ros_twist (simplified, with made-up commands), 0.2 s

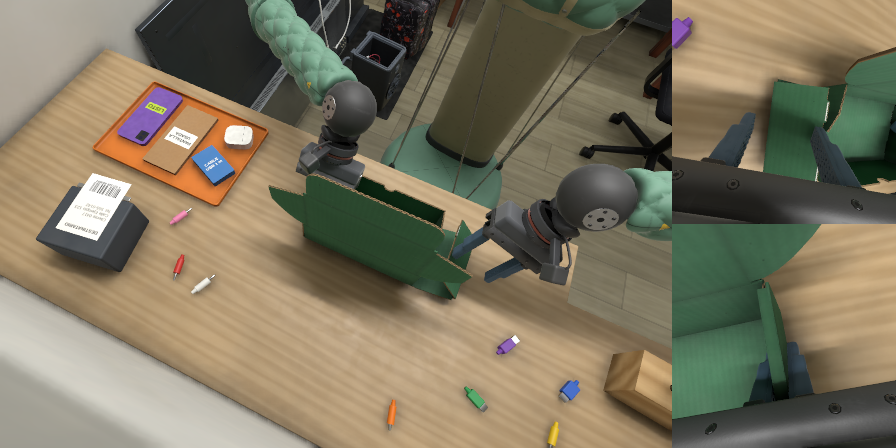R 736 -169 23, 52 5 -85, 12 -99 2, 9. L 695 127 78, 34 -29 -89, 2 -95 32, 62. Base. Camera 1015 2 677, -38 -17 -91, -52 85 6

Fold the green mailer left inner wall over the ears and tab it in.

right_twist: {linear: {x: 0.000, y: 0.000, z: 0.000}, angular: {x: 0.00, y: 0.00, z: 0.00}}
right_gripper: {position: 0.007}
left_twist: {linear: {x: 0.028, y: -0.059, z: 0.033}, angular: {x: 0.13, y: -0.55, z: -0.01}}
left_gripper: {position: 0.088}
cmd_vel: {linear: {x: 0.000, y: 0.000}, angular: {z: 0.00}}
